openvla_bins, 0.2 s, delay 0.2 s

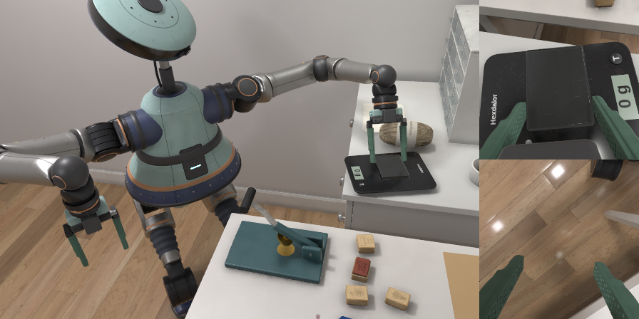R -303 208 927, 10 80 59, 88 -35 33, 80. L 419 -4 1163, 7 100 4, -100 7 7, 74. Camera 816, -10 -80 -59

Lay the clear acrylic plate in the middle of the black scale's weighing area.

128 128 128 128 128 128 255 128 128 129 128 128 128 204
